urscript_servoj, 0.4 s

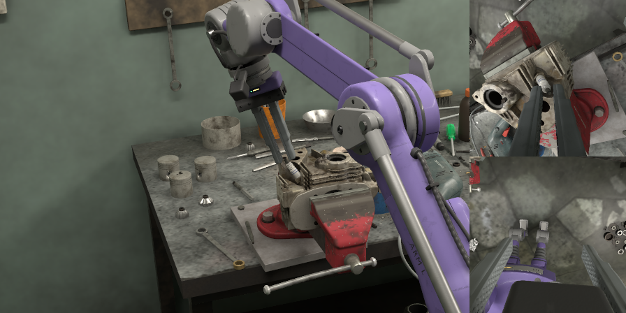R joints -10 13 41 -1 82 10, 399 -109 1277, 0 0 -100, 0 -100 0, 80. L joints 12 37 73 16 93 -38, 559 238 1054, -12 -28 -95, 40 86 -31, 12. Torso joints 285. Camera -617 589 1576, 90 -20 -39, -25 -97 -7
servoj([-0.1791, 0.2183, 0.7136, -0.0252, 1.4346, 0.1812]) # right
rq_move(0) # right
servoj([0.2116, 0.6445, 1.2710, 0.2799, 1.6219, -0.6608]) # left
rq_move(217) # left
set_torso([0.285])

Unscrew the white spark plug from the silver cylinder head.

servoj([0.1819, 0.6798, 1.2364, 0.2045, 1.6309, -1.4546]) # left
